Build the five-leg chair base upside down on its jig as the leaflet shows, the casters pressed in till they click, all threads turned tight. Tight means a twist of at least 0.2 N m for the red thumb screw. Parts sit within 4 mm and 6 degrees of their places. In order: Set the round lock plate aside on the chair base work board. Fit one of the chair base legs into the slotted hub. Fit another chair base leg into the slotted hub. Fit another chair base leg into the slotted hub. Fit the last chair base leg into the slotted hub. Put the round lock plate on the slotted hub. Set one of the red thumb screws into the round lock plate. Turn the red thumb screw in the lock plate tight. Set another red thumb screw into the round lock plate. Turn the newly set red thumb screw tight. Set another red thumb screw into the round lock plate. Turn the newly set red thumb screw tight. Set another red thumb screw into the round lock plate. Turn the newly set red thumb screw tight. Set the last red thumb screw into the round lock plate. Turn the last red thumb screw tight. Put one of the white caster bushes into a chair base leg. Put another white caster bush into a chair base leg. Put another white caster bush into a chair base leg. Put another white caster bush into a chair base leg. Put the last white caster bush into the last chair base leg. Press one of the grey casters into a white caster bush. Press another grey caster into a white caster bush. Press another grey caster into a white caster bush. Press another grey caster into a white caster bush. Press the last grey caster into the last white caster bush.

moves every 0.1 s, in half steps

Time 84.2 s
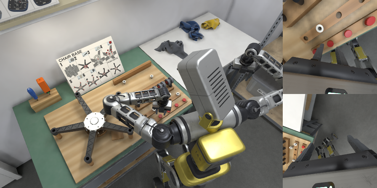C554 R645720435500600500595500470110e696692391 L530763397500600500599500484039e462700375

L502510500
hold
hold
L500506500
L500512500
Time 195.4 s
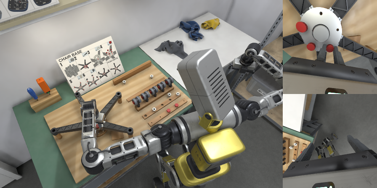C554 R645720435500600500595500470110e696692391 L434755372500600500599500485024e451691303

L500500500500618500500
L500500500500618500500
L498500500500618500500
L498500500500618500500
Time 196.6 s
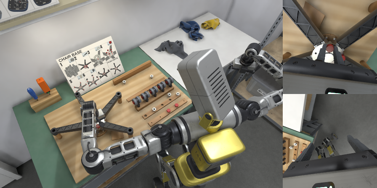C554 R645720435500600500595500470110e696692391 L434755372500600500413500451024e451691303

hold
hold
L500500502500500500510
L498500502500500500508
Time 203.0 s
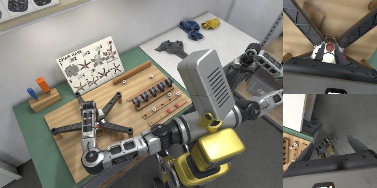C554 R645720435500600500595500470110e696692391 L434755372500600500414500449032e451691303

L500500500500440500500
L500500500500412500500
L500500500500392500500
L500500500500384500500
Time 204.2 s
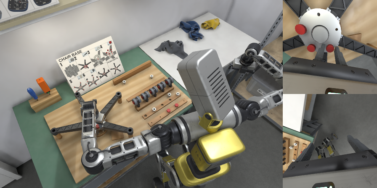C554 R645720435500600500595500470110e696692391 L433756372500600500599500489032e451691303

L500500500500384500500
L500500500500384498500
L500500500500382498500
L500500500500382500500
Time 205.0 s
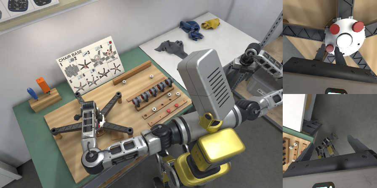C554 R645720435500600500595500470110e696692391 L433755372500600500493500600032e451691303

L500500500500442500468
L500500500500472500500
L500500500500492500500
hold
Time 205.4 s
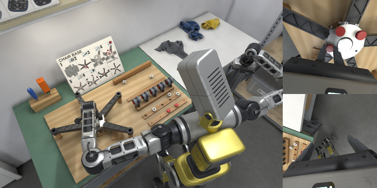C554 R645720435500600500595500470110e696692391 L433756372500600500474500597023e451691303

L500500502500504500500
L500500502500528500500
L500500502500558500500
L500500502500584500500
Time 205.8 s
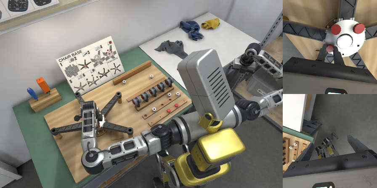C554 R645720435500600500595500470110e696692391 L433756372500600500504500600023e451691303

L500500500500602500500
L500500500500610500500
L500500500500610500500
L500500500500612500500
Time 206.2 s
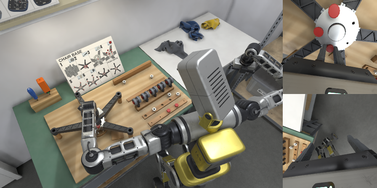C554 R645720435500600500595500470110e696692391 L434756372500600500577500564023e451691303

L500500500500612500500
L500500500500610500500
L500500500500610500500
L500500500500610500500
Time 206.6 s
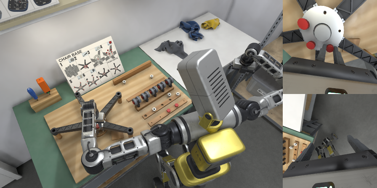C554 R645720435500600500595500470110e696692391 L434756372500600500599500485023e451691303

L500500500500612500500e498506500
L500500500500612500500
L498500500500610500500
L498500500500610500500
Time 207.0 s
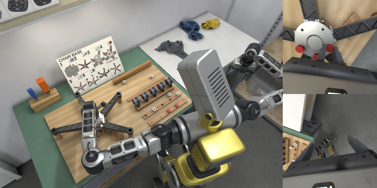C554 R645720435500600500595500470110e696692391 L434756372500600500555500417024e451691303

L498500500500612500500
L500500502500614500500
L500500502500614500500
L500500502502612500500
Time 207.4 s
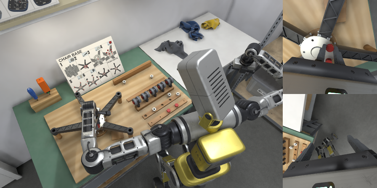C554 R645720435500600500595500470110e696692391 L433756372500600500484500401025e451691303

L500500500502608500500
L500500500500586500500
L500500500500558500500
L500500500500530500500
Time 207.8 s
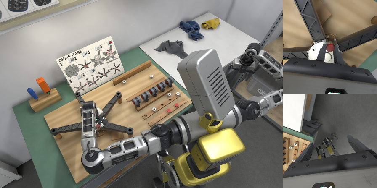C554 R645720435500600500595500470110e696692391 L433756372500600500427500431024e451691303

hold
hold
L500500500500514500500
L500500500500526500500
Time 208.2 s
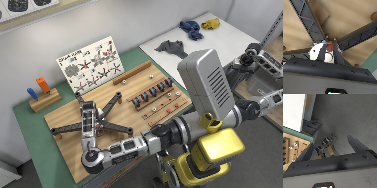C554 R645720435500600500595500470110e696692391 L433756372500600500422500437024e451691303

L500502500500530500500
L500502500500530500500
L500502498500520500500
hold
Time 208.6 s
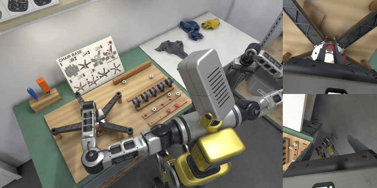C554 R645720435500600500595500470110e696692391 L433756372500600500413500451024e451691303

hold
L500502500500502500515
hold
L500500500500500500500
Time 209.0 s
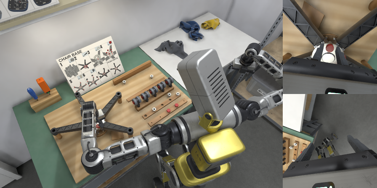C554 R645720435500600500595500470110e696692391 L433756372500600500413500451039e451691303

hold
hold
L500490500
L504480502e498508498
L519472512500494500500
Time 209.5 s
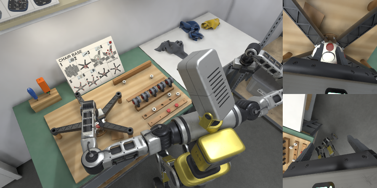C554 R645720435500600500595500470110e696692391 L433754372500600500413500451039e451691302

L539470525500486500500
L564476540500478500500
L585482552500470500500
L602488558498464500500
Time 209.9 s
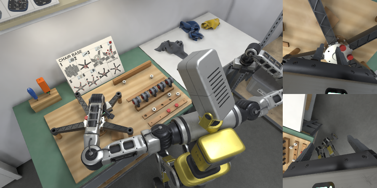C554 R645720435500600500595500470110e696692391 L447748380500600500422500438039e449693308

L612492561500460500500
L618496562500460500500
L620500558500460498500
L618502556500458498500
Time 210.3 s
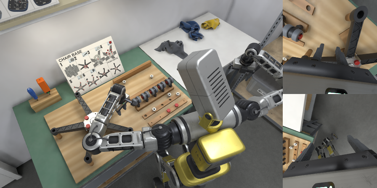C554 R645720435500600500595500470110e696692391 L473747393500600500444500417039e446700327

L621502552500458498500e509524614
L623504548500458500500
L622506544500458500500
L624510542500460498500
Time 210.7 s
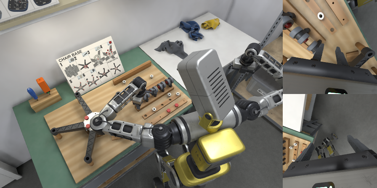C554 R645720435500600500595500470110e696692391 L500748404499600500472500404039e451706353

L624512540500460498500
L627514537500458500500e566510610
L627518533500458500500e573494603
L625522531500460498500e584502592
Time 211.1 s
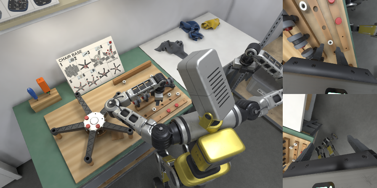C554 R645720435500600500595500470110e696692391 L528751412499600500503500400039e466708378

L624526526500462498500e593516581
L610530521502466498500
L591532516502472498500
L567534512500478498500
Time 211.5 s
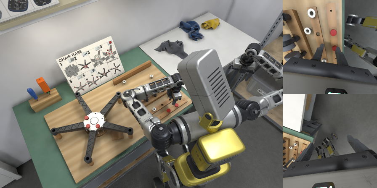C554 R645720435500600500595500470110e696692391 L552757417500600500528500404039e485712393

L547536507500484500500
L528528503
L512520501500498498500
L502510500
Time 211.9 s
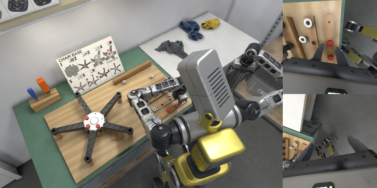C554 R645720435500600500595500470110e696692391 L559763418499600500535500406039e492716395

hold
hold
hold
L500506502
L500514502
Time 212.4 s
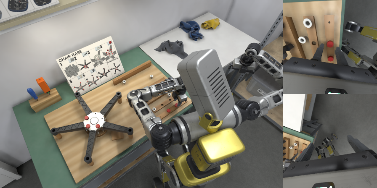C554 R645720435500600500595500470110e696692391 L559765418500600500535500406039e491716394

L500524500
L500532500
L500528500
L500520500
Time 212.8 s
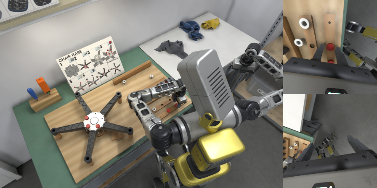C554 R645720435500600500595500470110e696692391 L559770418500600500535500406039e491719394

L500512500
L500506500
hold
hold
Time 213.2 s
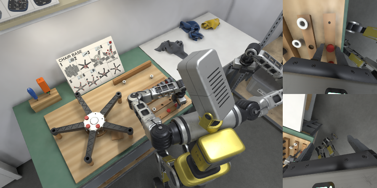C554 R645720435500600500595500470110e696692391 L559772418500600500535500406039e491720393

L500500500500500500495
hold
hold
L500500500500500500495
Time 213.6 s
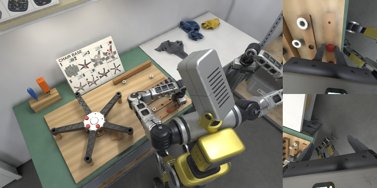C554 R645720435500600500595500470110e696692391 L559772418500600500535500406034e491720393

hold
L500500500500500500495
hold
L500500500500500500495
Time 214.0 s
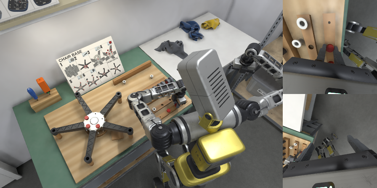C554 R645720435500600500595500470110e696692391 L559772418500600500535500406025e491720393

hold
L500500500502500500495
hold
hold
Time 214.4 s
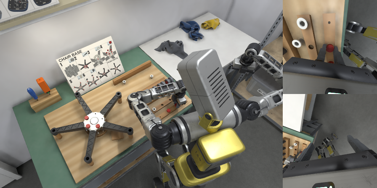C554 R645720435500600500595500470110e696692391 L559772418500600501535501406024e491720393

L500492500
L500484500
L498470500500498500500
L496458500498496500500
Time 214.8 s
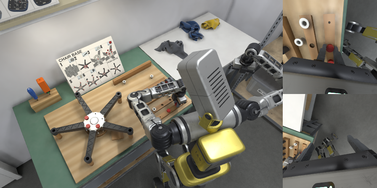C554 R645720435500600500595500470110e696692391 L559769418500600501536501407024e491718394

L482448498498484500500
L464444494500470500500
L445450490500454500500e452472482
L431458488500442502500e438458475
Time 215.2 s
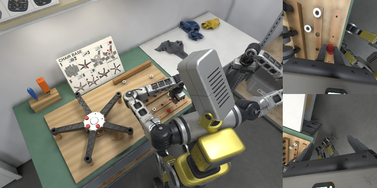C554 R645720435500600500595500470110e696692391 L552757417500600501555500417024e484713392

L421466485498434500500e434460464
L415472484498428500500
L413476484498426500500
L413480484500426500500
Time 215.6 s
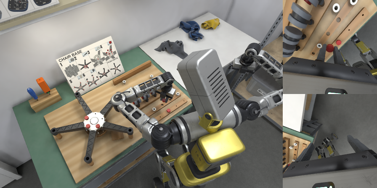C554 R645720435500600500595500470110e696692391 L533750413501600500590500457024e469707382

L411484484500424502500
L411488484498424502500
L413490484498426500500
L411490484500426500500
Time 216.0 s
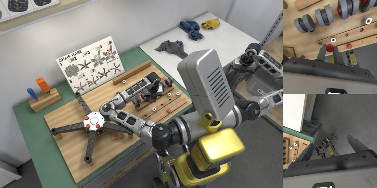C554 R645720435499600500595500470110e696692391 L514747410500600500599500514024e457706367

L411490484500426500500
L413492484500426500500
L413494486500426502500
L411496484500426502500
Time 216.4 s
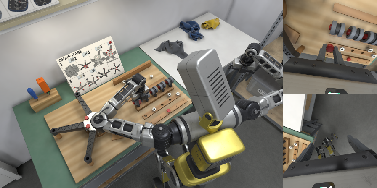C554 R645720435499600500595500470110e696692391 L496746407500600500580500560024e450704351

L411496484500424500500
L411498484500424500500
L413500486500426500500e490480445
L413500484500426500500e494482449
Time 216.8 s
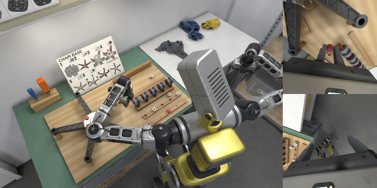C554 R645720435500600500595500470110e696692391 L474745403500600500527500596024e447701337

L411498484500426500500
L411502484500426502500
L411504484500426502500
L413504484500426500500
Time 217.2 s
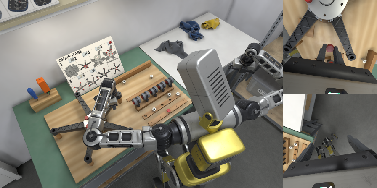C554 R645720435500600500595500470110e696692391 L455745399500600500470500595024e446699328

L413504484500426500500
L413506486500426502500
L423510487500434502500
L435510486500446500500
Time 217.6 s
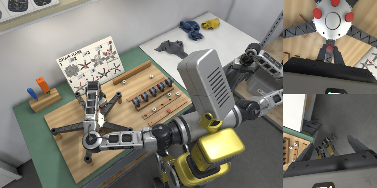C554 R645720435500600500595500470110e696692391 L436747396500600500424500565024e446699325

L447510490500456500500
L460510493500466502500
L476512497500478502500
L486510498500488500500
